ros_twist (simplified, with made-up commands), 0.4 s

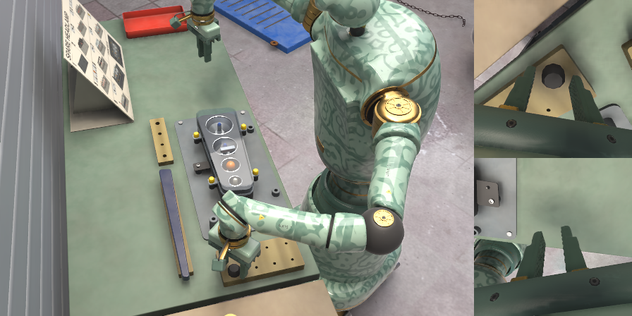R 452 -277 173, 0 0 -100, 37 -93 0, 22. L 523 391 45, 0 0 -100, 65 -76 0, 44. Base. Camera 677 1020 1083, -17 -67 -72, -97 24 0

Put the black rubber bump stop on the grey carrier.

right_twist: {linear: {x: 0.000, y: 0.000, z: 0.000}, angular: {x: 0.00, y: 0.00, z: 0.00}}
right_gripper: {position: 0.022}
left_twist: {linear: {x: 0.001, y: 0.000, z: -0.014}, angular: {x: 0.00, y: 0.00, z: 0.00}}
left_gripper: {position: 0.044}
cmd_vel: {linear: {x: 0.000, y: 0.000}, angular: {z: 0.000}}
